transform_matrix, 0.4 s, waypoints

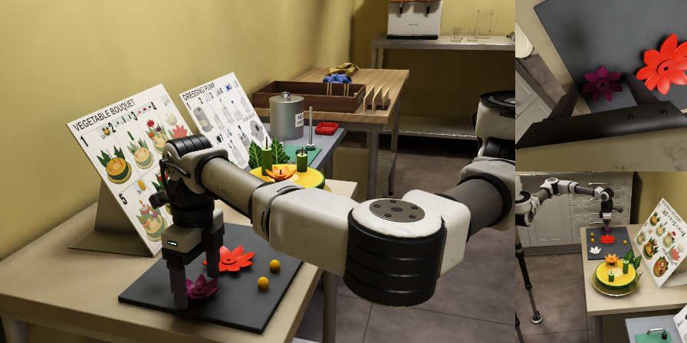R 685 209 33, 1 -1 -100, 1 -100 1, 86. Base. Camera 255 797 494, 44 -83 -34, -89 -46 -2
matrix: 1.000 0.007 0.011 0.685 0.008 -1.000 -0.011 0.209 0.011 0.011 -1.000 0.033; gripper: 0.086
base: 0.000 0.000 0.000

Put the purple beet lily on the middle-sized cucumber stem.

matrix: 1.000 0.008 0.012 0.685 0.008 -1.000 -0.012 0.209 0.012 0.012 -1.000 0.032; gripper: 0.046
